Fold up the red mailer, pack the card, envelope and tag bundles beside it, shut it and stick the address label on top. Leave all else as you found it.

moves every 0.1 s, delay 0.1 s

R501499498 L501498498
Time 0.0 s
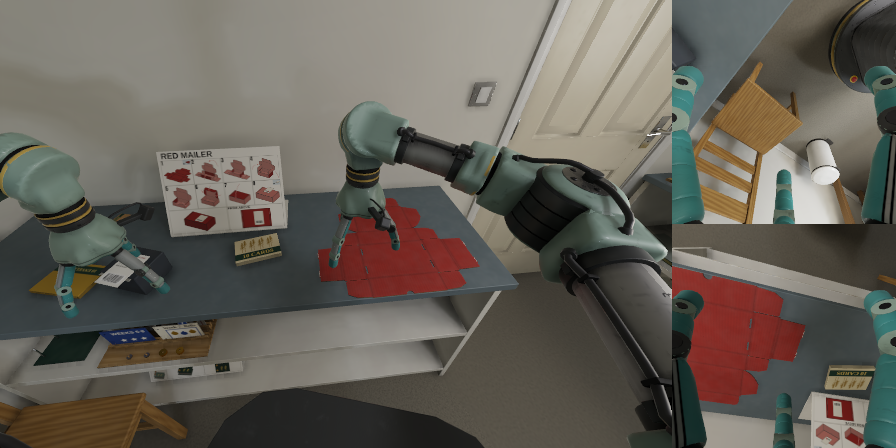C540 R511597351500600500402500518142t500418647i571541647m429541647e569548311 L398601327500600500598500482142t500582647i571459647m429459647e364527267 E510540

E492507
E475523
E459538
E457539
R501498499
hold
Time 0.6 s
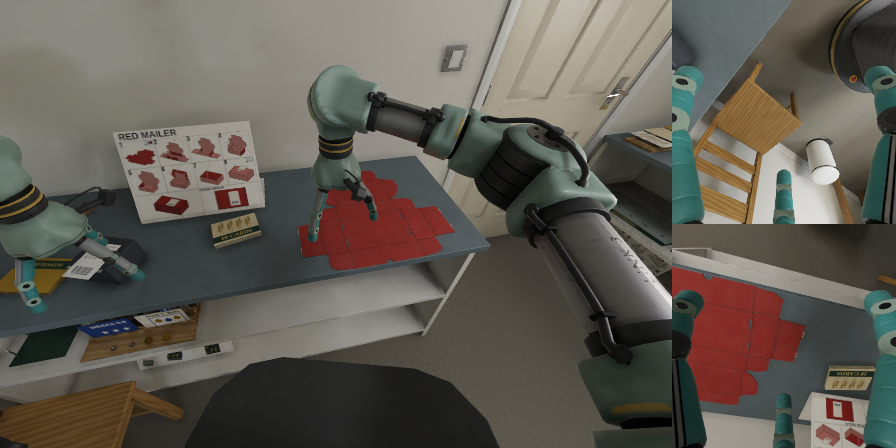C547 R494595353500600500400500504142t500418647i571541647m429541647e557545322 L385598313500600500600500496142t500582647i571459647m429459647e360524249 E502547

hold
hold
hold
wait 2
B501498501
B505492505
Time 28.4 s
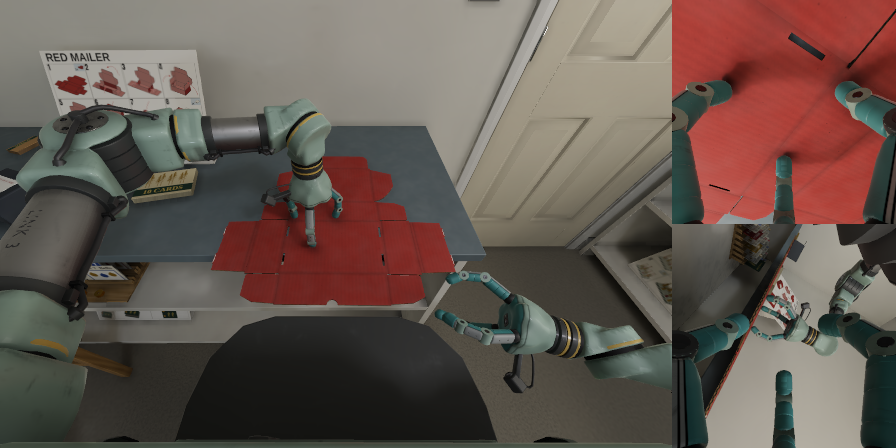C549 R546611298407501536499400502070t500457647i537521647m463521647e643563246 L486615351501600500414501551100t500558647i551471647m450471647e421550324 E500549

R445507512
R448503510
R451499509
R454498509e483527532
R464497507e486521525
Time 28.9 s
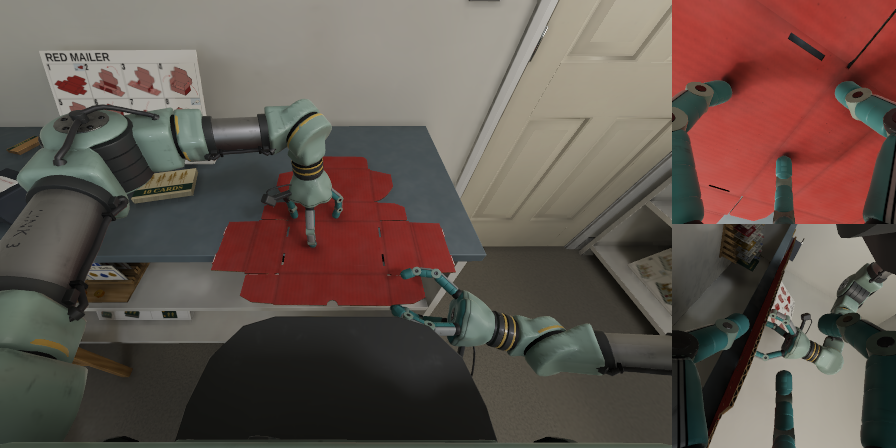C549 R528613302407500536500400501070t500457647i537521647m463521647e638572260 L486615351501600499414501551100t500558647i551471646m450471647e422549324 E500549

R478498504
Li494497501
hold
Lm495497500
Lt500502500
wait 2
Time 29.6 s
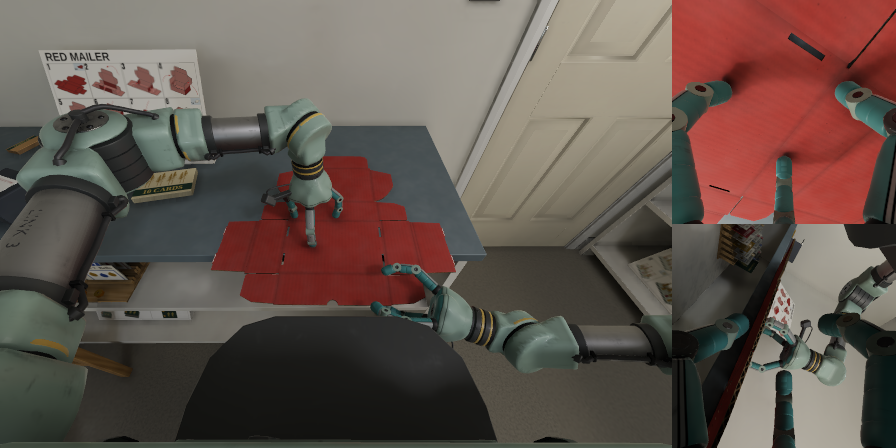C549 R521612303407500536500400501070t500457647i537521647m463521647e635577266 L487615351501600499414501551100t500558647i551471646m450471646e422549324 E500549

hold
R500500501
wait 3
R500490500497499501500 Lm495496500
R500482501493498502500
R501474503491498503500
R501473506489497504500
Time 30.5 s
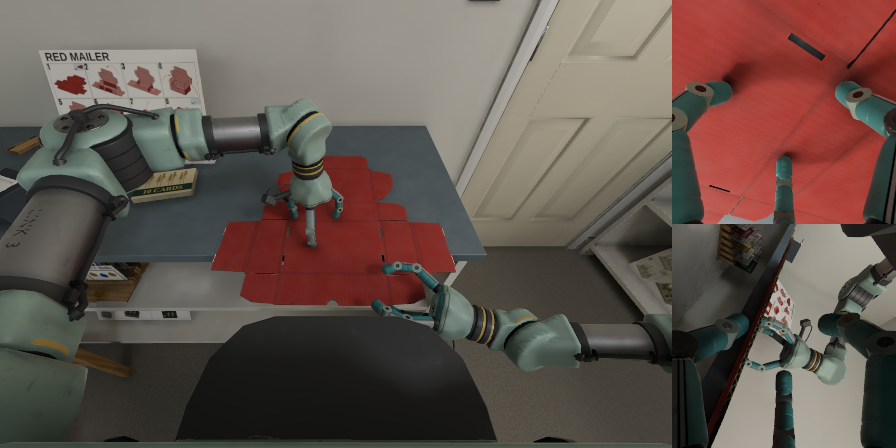C549 R521610304406501535501400505070t500456647i537521647m463521647e635575266 L487615351501600499414501551100t500558646i551471646m450471646e422549324 E500549

R500473511488497504500t500501499
R500474515486497503500t500504499
R499476519485497502500t500507499
R499478522484497502500t500509499 Lt500502500i494497502m496495501
R499481525485497502500t500510499
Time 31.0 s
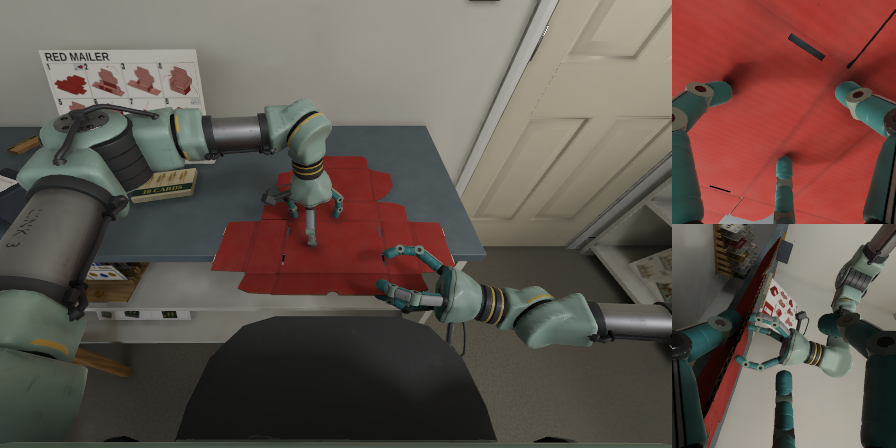C549 R522601307405502531504402521074t500451647i537521647m463521647e636568267 L486615351501600499414501551100t500558646i550471646m449472646e422549324 E500549

R499483527485497501500t500511499
R499487528486498500500t500512499
R498489529487498498500t500511499
R496492529487499492500t500511499
R494494530487500486500
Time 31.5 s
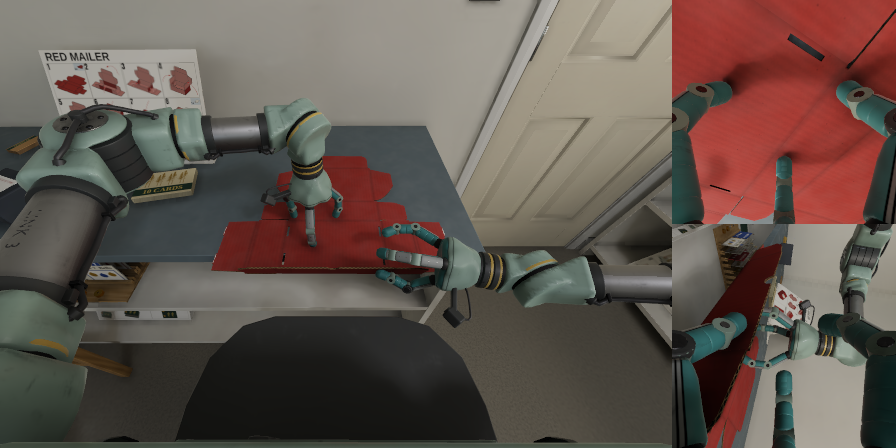C549 R522596316404508527504409540071t500455647i537521647m463521647e634559274 L486615351501600499414502551101t500559646i550471647m450471647e421549324 E500549

R492498530487502480500 Li494498501m496495500
R492501530487503478500t500508498
R492505528487503477500
R493507527487503478500t500505499 Lt500500501
R494510524489504479500
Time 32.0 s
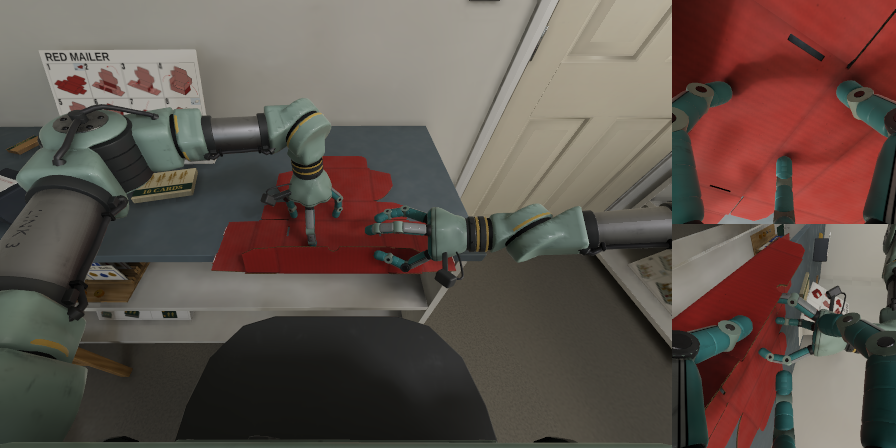C549 R519596328410536523483420558067t500461646i537521647m463521647e624536289 L486615351501600499414501551101t500559646i550470647m449471647e421549324 E500549

R496510521491504482500t500502500 Li495498501
R498508515494503487500 Li495499501
Rt500501500
Rt500499500 Lt500500499m497495500
R501501502501500499500t500499500
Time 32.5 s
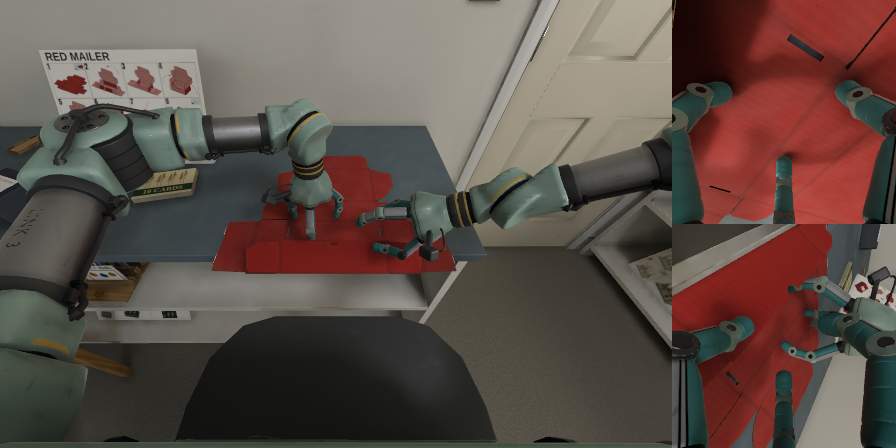C549 R518600333419554521472432568067t500461646i537521647m463521647e613522295 L487615351501600500414501551101t500558647i550470646m449471647e422549324 E500549

R503498496505499505500t500498500
R504495489509498511500t500498501
R506492483512497517500t500497501 Lt500499500i495500501
R507491479513497520500 L500512498
R508492477513497521500t500496500 Lt500499501
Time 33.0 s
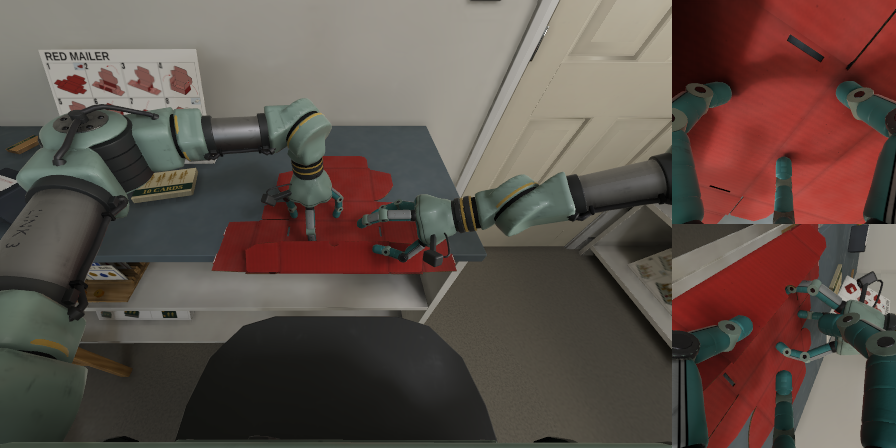C549 R519598331414546523477426563067t500460646i537521647m463521647e620531291 L487615351501600499414501551101t500558646i550470646m449470647e422549323 E500549

R508495476514498521500 Li495501502m498496500
R507498473515498520500t500497500
R507501470516499519500 Li496501502
R506505466518501514500
R506507463518502510500
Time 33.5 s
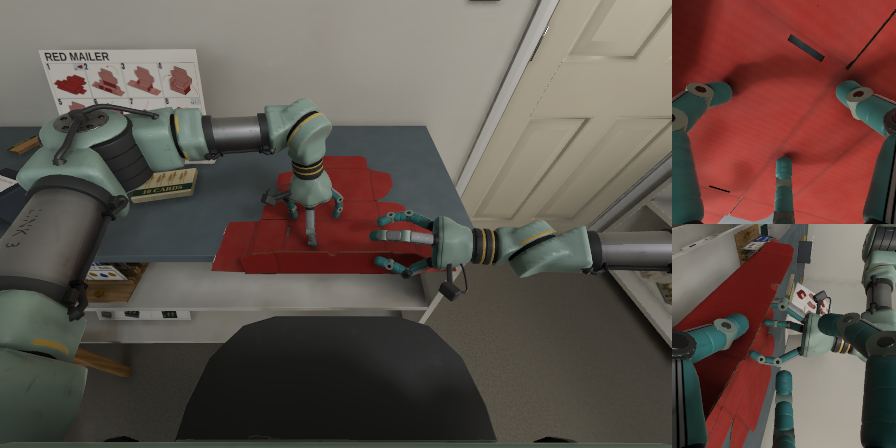C549 R521595321405517526497412547070t500456646i537521647m463521647e633553278 L486615351501600499414501551101t500559647i550470646m449471646e422549323 E500549

R509507466515502505500
R513504472511502502500t500501500
R512501482507501501500 Lt500498500
hold
R502500496
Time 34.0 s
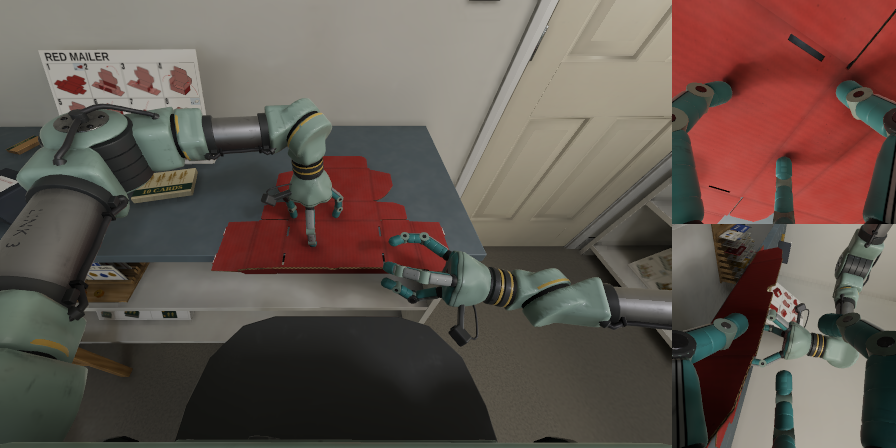C549 R525597309405504530506405529070t500456647i537521647m463521647e638564264 L486615351501600499414501550101t500559647i550471647m449471646e422549324 E500549

hold
Li496501501
Lm498497500
R503499500t500504500i496498500m504498500 L499510498m498497501
R522494501t500512500i489494500m511494500 L498500499t500497500
R543490502t500512500m511494500 L495489499501499501500
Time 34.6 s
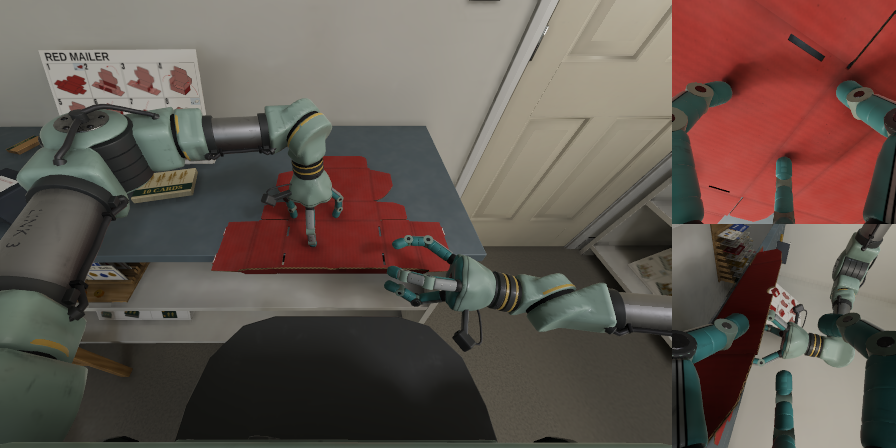C549 R526597308405503530506404529066t500459647i535520647m465520647e639563263 L486615351501600499414501551101t500559647i550471646m449471646e422549323 E500549

R558486503498500500500t500512500i489494500m511494500 L481483494501495502500i496502502m499497501
R561486502496499500500t500512500i490494500m510494500 L465480489502490503500t500501500i498502501
R552488504491499499500t500507498i491495497m508495497 L448482482502485504500i502500499m501502499
R540491508487498499500t500502500i497498500m503498500 L437488478502482504500t500502500i503499499m502503499
R526494515481498499500t500505499i494496498m506496498 L433491477501481504500i503499499
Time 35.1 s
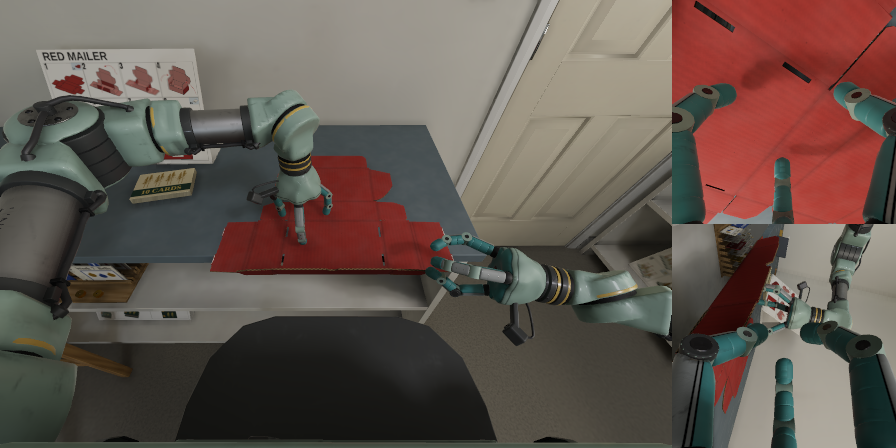C549 R544593309405504530506405532032t500476646i520512646m480512646e642557246 L478610348498600501410498544099t500557647i547472648m448468647e414545320 E500549

R517497519478498499500t500512495i486492493m515492493 L431493477501480504500
R511498522475498499500t500501500i498499500m502499500e498497516 L432493477500480505500e465497479
R508498522474498499500t500497502i505503503m495503503 L434494477501481505500e452496468
R506498522473498499500i508505504 L440497479501483504500
R506498522473499499500 L447500481501485503500
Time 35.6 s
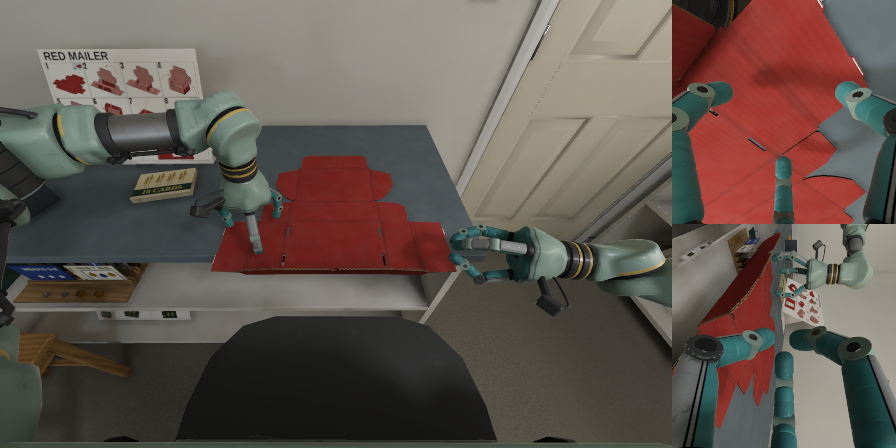C549 R553592317404514524504420560023t500479646i516509646m484510646e643555248 L450607339491600501402491516100t500558647i550471647m450471646e389543307 E500549

R505498523473499499500 L458505485500488503500
R506498523473499499500 L469509489500491502500
R506498523473498499500 L481514493
R506499523474498499500 L490518496500497501500
R506498522474498499500 L495520498
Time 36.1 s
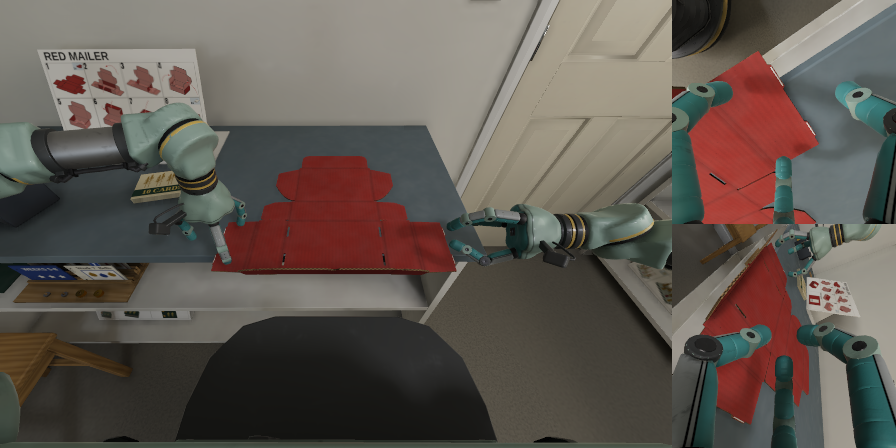C549 R556592326403521515501447585028t500478647i519511646m481511647e640552259 L436610334489599500401489502100t500558647i550471647m450471646e381545300 E500549

R506498523474498499500e488494534 L498520498
R506498523474498499500 L499514498505500500500
R505499523473499499500 L499509497510500500500
R505500523473499499500 L499508496514500501500
R503500525474499499500 L498507495515500501500m499498501
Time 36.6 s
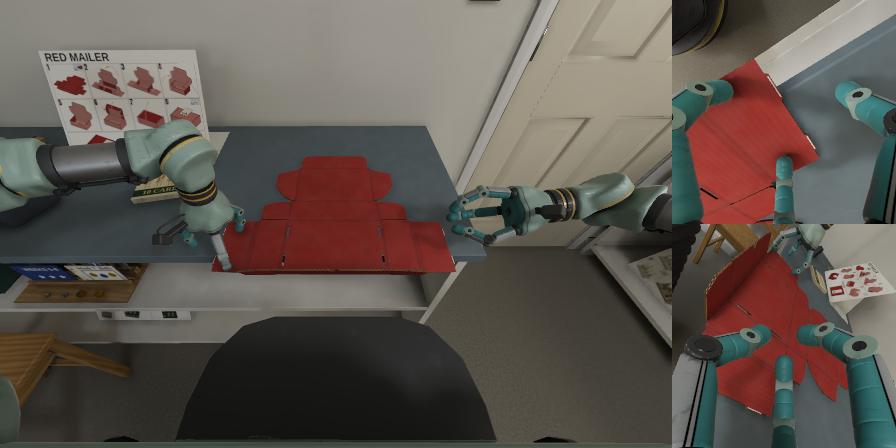C549 R558592334403525505499476597028t500478647i519511646m481511647e636550270 L435614335489599504401489501099t500558647i551473645m450472646e379548300 E500549

R500502529477498499500 L498507496516500501500i499498502
R495505534481499499500 L498507496516500502500i499497502
R488511542486499499500 L498507496516500502500
R480515550491500499500 L499507497516500502500i499497502m499497501
R474520557 L498507497517499502500i499496502
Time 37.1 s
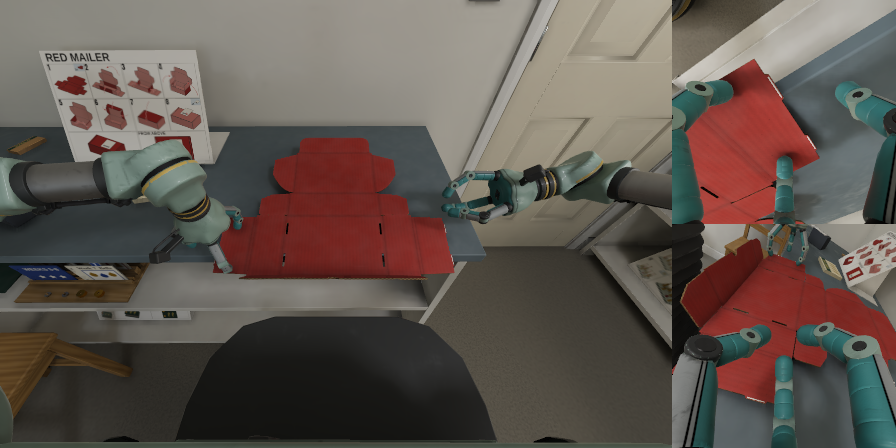C549 R558594347404526495497508600028t500478647i519511646m481511647e625550290 L435614334490596525400490499099t500558647i550472645m450472646e375550295 E500549

R471521558498500500500 L499507498516499502500
R476516544 L499507499512499502500i500496503
R485509526 Lm499497501
Li500495503
Li500495502
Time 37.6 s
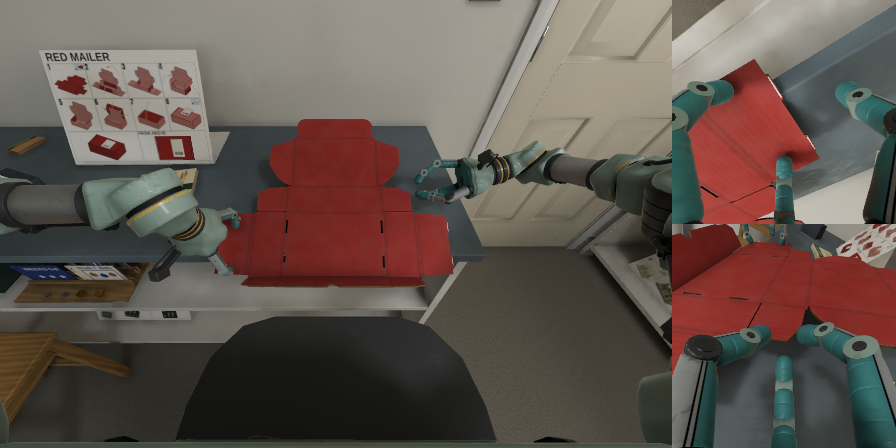C549 R550601365404526493496511599028t500478647i519511646m481511647e610557305 L436613332491592539400491498099t500558647i550472647m450472647e373551292 E500549

Lm498496500
R500500500 Li500494501
hold
hold
Li501493500
R500500500 Lm499495500
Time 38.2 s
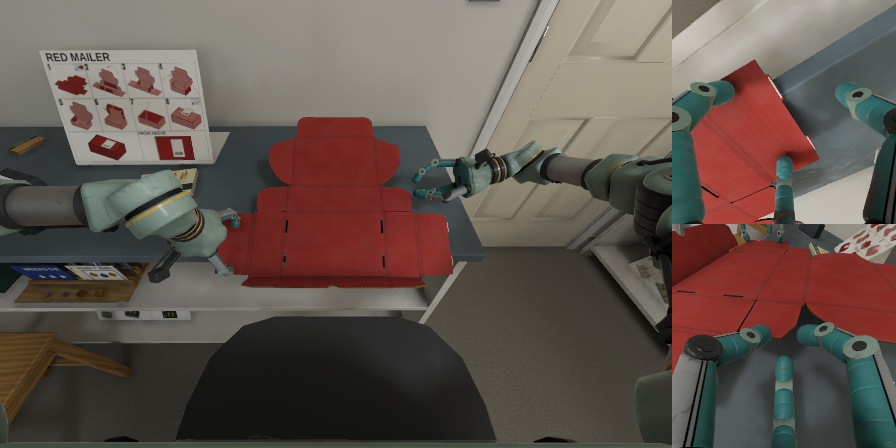C549 R550601365404526494497510599028t500478647i519511646m481511647e610557305 L435613332491591539400491498099t500558647i550472647m450472647e373551293 E500549

hold
hold
Li501493501
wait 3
R497499500 Li502492501
R485499500
R470499500
R457499500
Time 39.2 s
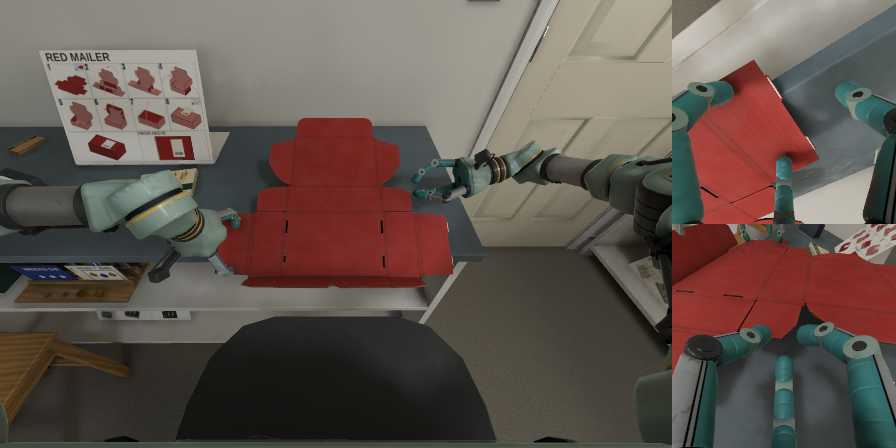C549 R548601365404526494497510599028t500478647i519511646m481511647e610557305 L435613332491591539400491498099t500558647i550472646m450471646e373551293 E500549

R451499500
R452499499502500500500 Lm499495500
R457499499505499500500 Li502492501
R467499498512497501500
R476500496518495501500
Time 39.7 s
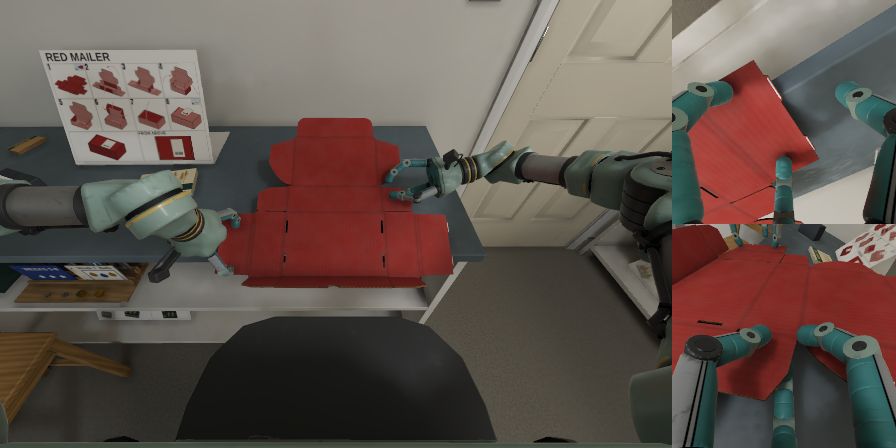C549 R531601365404526494496508600028t500478647i519511646m481511647e606556308 L435613332491591539400491498100t500558647i550471646m450471646e373551293 E500549

R483500495522494502500
R487499495524494502500
R492498495525494501500 L500508503i503492501
R495496494525495500500e507498495 L500508504500499503500m498496501
R499495494525495500500e509497493 L500508504499499503500
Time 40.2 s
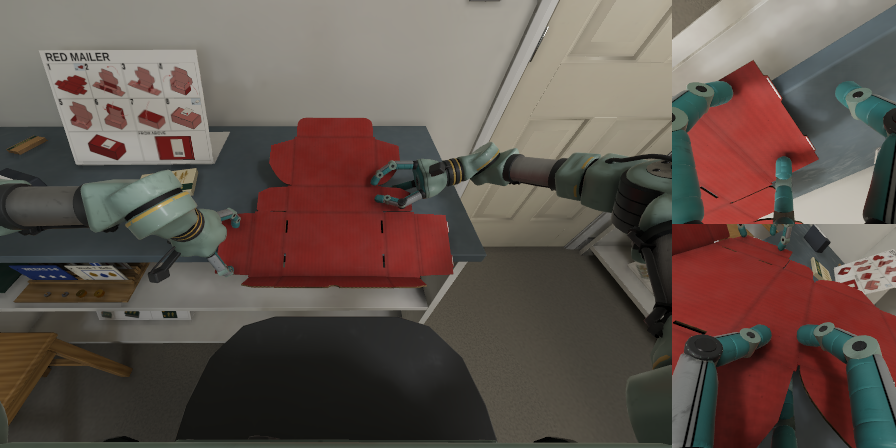C549 R524601363404526494488478597028t500478647i519511646m481511647e607558307 L435613332491591539400491498100t500558647i550471646m450471646e373551292 E500549

R500494493525496500500m501500499 L500508504498499503500i503492501
R501494493525496500500 L500509504497499502500
R500495493524497499500 L500509504496499502500
R500496493523497498500m502499499 L500509504494499502500
R500497493522498498500 L500510505492499503500e510497512
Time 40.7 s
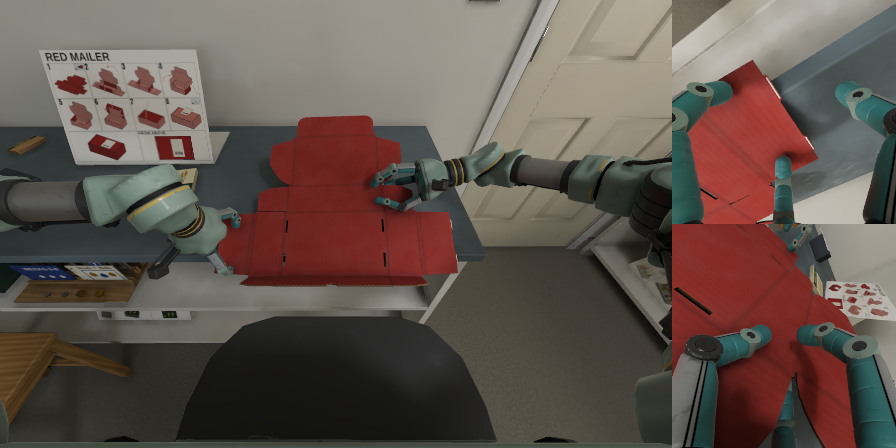C549 R524599361404529499483448584029t500479646i519511646m478511647e612557304 L435613333491593535400491498100t500558647i550471647m450470647e374550293 E500549

R500497493522498498500t500499500m505499499 L500510505490499503500
R500499493522498498500m507499498 L500510505489499503500
R500502494520498498500t500498500m509500497 L500511505489499503500m497497500
R500504495518498498500m511500497 L500511504489499503500m497498500
R500506496516498498500t500497501m513499497 L500511504489499503500
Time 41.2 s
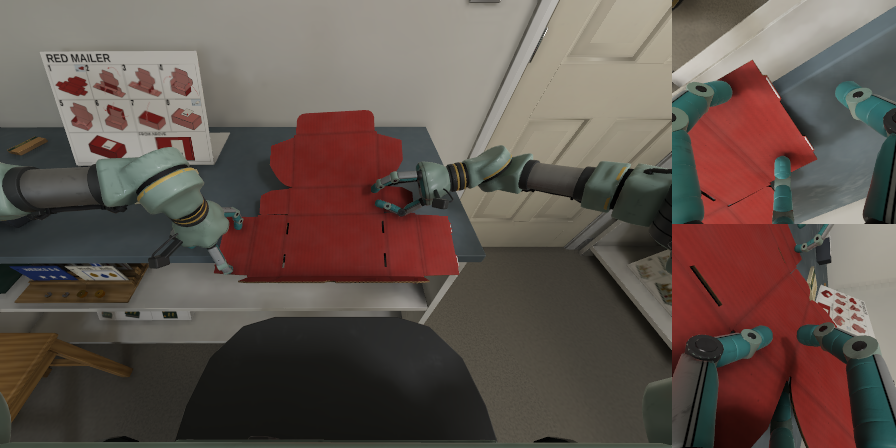C549 R524600359405531505480427566032t500480646i519511646m473510648e616558300 L435614334491597523400490500100t500558647i551471647m451470646e376549296 E500549

R500506496515498498500t500498501i499499500m511501497 L500511503489499503500
R500507496514498498500t500502499i495497498m512499496 L500512503488499503500m496499501
R500507495514498498500t500504498i493496497m514498495 L500512502489499503500
R500508495514498497500i495497498m513498496 L500512502490499503500
R500507494514498498500t500502500 L500511501492498503500i502491500m495500501
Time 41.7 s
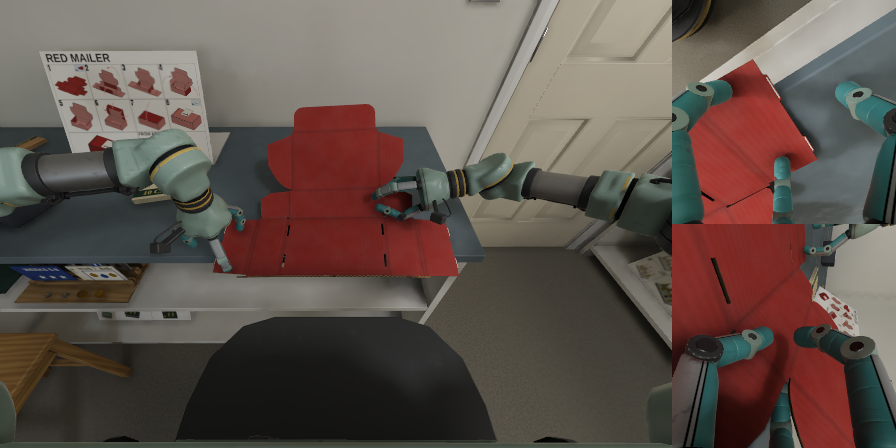C549 R524602358406533509476418552028t500481645i515509645m473510647e617560298 L435614334490599510401490502100t500558647i551471647m451470646e378548298 E500549

R500506493515498498500 L499511500493498503500i501491500
R499506492515499498500m512499497
R499506492516499498500t500498501i502501501m511500498 L499511499497499503500
R499504491516498498500t500497501i503502501m509500498 Lm494501501
R499503490518497498500i504502501m509501498 Lm494502501
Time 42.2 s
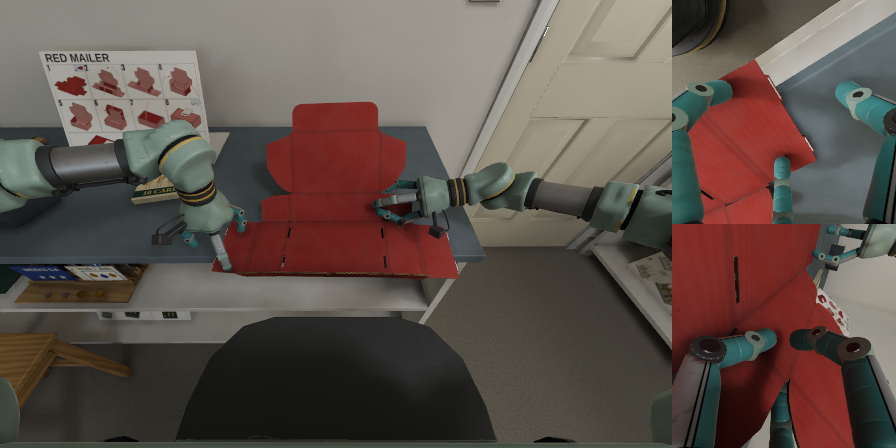C549 R525606355407534515472410533025t500484645i513508644m473510648e620563294 L435615335490600501401490502100t500558647i551471647m450469646e380548300 E500549

R499502489521495497500t500496501i503502501m508501498
R499501488522493496500i502501501 L499510499
R500501488522491494500 Lm495502501
R500500488522489492500t500498501i499499500m510500498
R500500488522489489500t500501500i497498499m512499497 Lm495503501
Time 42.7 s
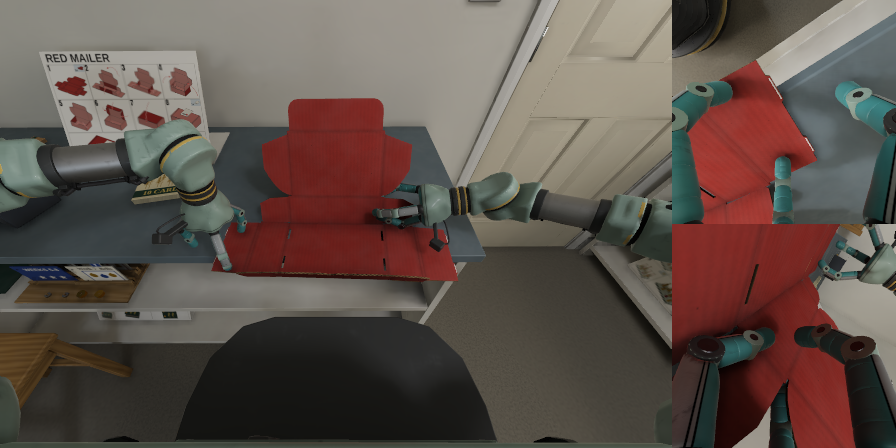C549 R525607352407534517467406509029t500482645i517510646m472510647e623565291 L435615335490600501401490503100t500558647i550471646m450470647e380548300 E500549

R500501488522490488500
R500501488521492487500
R500503487521493487500t500499500i500500499m510500498 Lm495503500
R500503487521494487500t500498500i502501500m508501498 Lm495504500
R500505487521496487500t500497501i503502501m507502499
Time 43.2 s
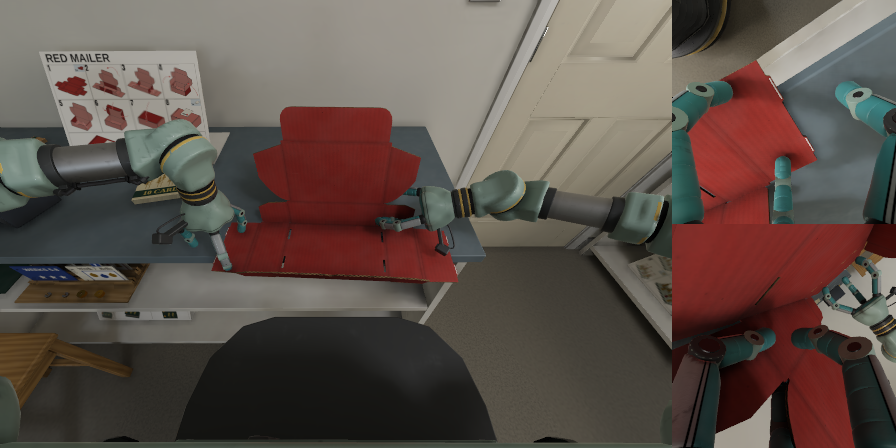C549 R526607348411542518454414478025t500482645i514508645m474509647e624561289 L435615335490600501401490503100t500558647i550471646m450470647e380548300 E500549

R500504489518497488500m506502499 Li502491501
R499502494508500494500t500501500i499499500m509500498 Lm495504500
R498499500495502501500i497498499 L498510499500498502500
R498497504484504507500 Lm496504500
R497496507479505509500i499500500m507500498
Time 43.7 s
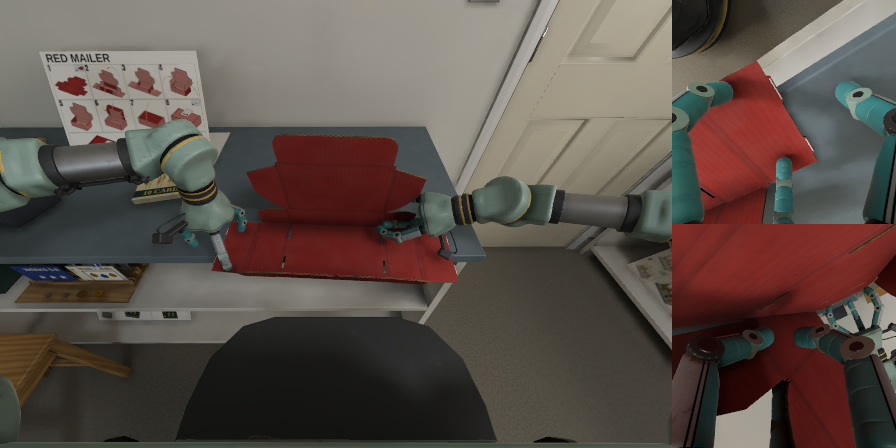C549 R526609345416548523446424464025t500482646i515508645m477510647e625556289 L435615335490600500401490503101t500558647i550471647m448471646e380548300 E500549

R497495507478505510500t500499500i501501501m505500499 Lm497504500
R497494508478506510500t500498500i502502501m504501499 Li502490500m498504501
R497495509478506510500t500498501i503502501m503501500
R497495509478507510500t500498501 Lm499503501
R497496510478508509500t500499500i501500500
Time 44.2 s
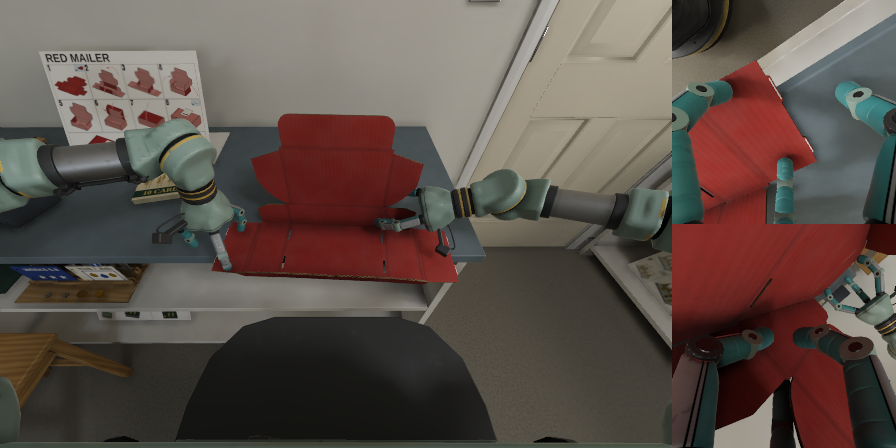C549 R525607348411542517456411493026t500480646i516510646m478510646e624560291 L435615335491600500400491503101t500558647i550471647m448471646e380548300 E500549

R497497510478509509500 Lm500503501
R497498511478510508500
R497498511478510508500t500501500i499499500m504500499
R497498511478509507500t500502500i497498499m506499498 Lm501503501
R498499511477508507500t500503500
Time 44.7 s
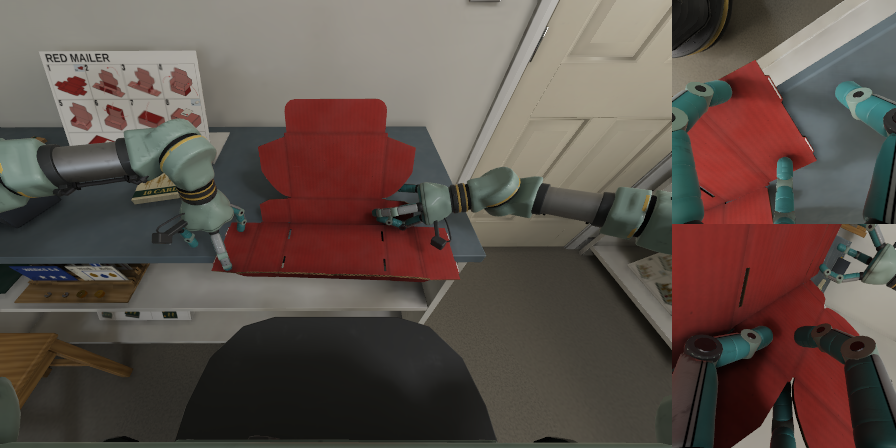C549 R525606352408537516467408522026t500480646i517509646m478510646e622562292 L435615335491600500400491503101t500558647i551471647m448471646e380548300 E500549

R499499510477507505500
R499499510476506504500t500501500 Lm501503501
R499499510476505503500i501501501m502500500 Lm502503501
R500500510475504502500t500499500
R500500510475504502500i502501501m501501500 Li500491500
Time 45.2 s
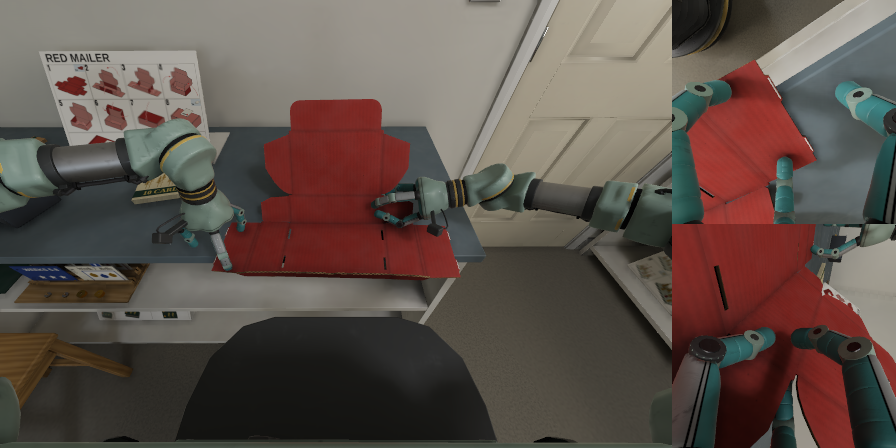C549 R524606356407535513478420555021t500482646i515508645m481510646e618561297 L435615335491600500400491502101t500558647i551470646m448471647e380548300 E500549

R501501509475504502500
R501500509475504502500 Lm502502501
R500500509475504502500 L499510498500499503500m503502501
R500500510475504502500t500497501i503502501m499501501
R500500509477503502500 Li499492501
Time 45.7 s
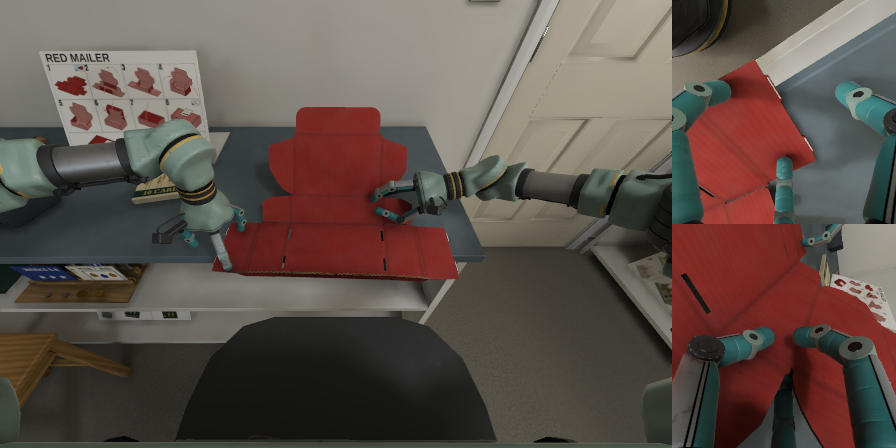C549 R525607360406535505483442580023t500481646i516509646m482511646e613558302 L435615335491600501400491502101t500558647i551470646m449471647e380548300 E500549

R500500507483503502500
Lm503502501
hold
R499499500499500500500 Li498493501m504502501
hold
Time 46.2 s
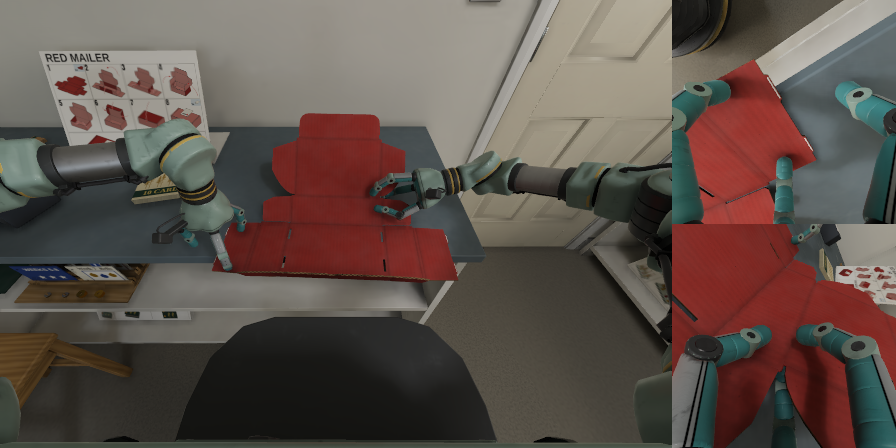C549 R525607362406533502487457589028t500479647i519511647m480511647e611558304 L435615335491600500400491502101t500558647i551470646m449471647e380548300 E500549

hold
R516500500498500500500t500496500i504502500m497502500 Lt500505500i502490501m500500501
R533500500496501500500t500487500i511506500m490506500 Lt500513500i511485500m491495501
R548500501495502500500t500480500i518510500m483510500 Lt500513500i514484500m488493501
R553500501495501500500i515509500 L500510497i516483499m486492500
